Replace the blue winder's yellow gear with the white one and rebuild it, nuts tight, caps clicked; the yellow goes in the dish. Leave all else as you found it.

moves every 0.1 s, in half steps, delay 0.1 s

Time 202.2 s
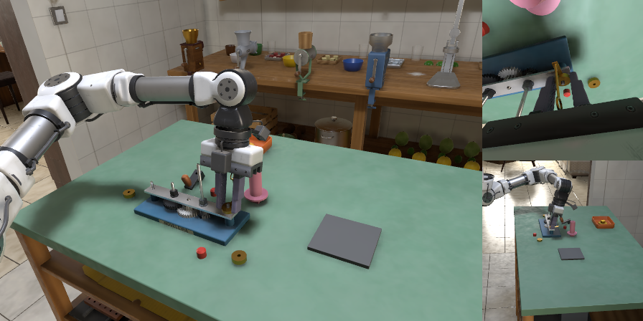C529 R489603384490598484586500448025e408552421

R500502500521500488500
R500504500520500489500
R500504500514500491500
R500506500511500494500
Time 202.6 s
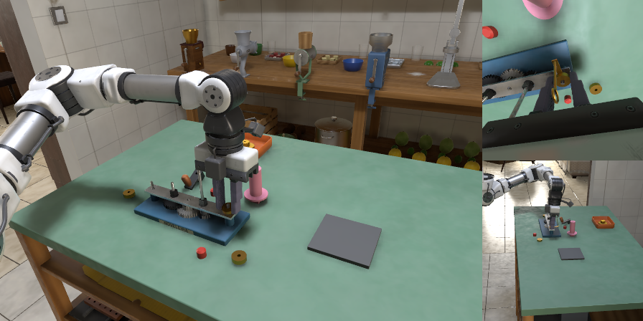C529 R489603384498600496585500448025e405549420

R500508500508500497500
R500508500504500499500
hold
R500506500
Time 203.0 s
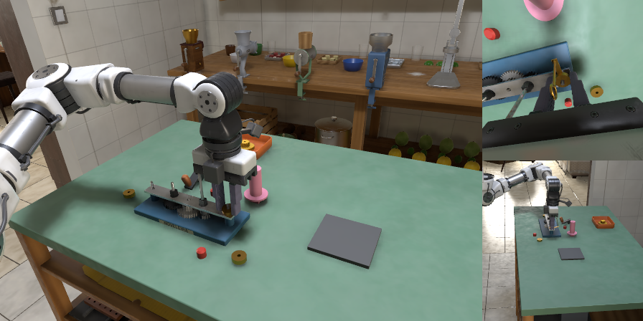C529 R489604384500600500585500448025e405548420

hold
hold
hold
R499504498500500500517
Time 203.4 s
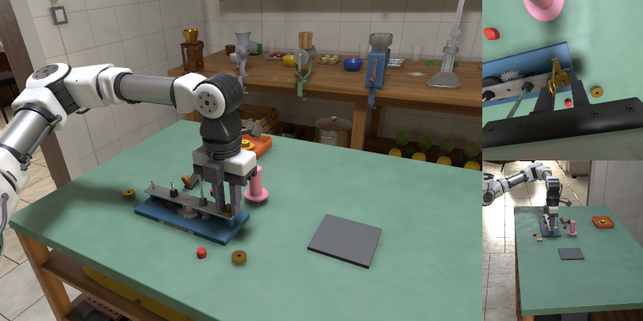C529 R489604384500600500585500448025e405548420

hold
hold
hold
hold
